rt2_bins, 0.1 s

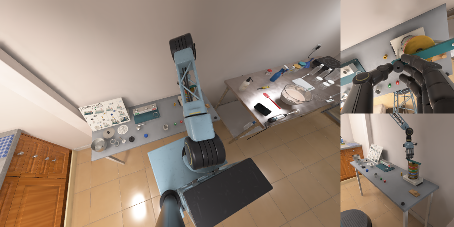R 788 -315 288, 1 0 -100, -49 -87 -1, 26, tips 0 -22 175, 30 17 176, 0 26 179, -30 17 176. Camera 3 177 1201, 48 -20 -85, -39 -92 0

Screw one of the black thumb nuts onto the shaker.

0 128 128 128 129 129 93 237 128 128 128 128 128 128 128 128 128 128 128 128
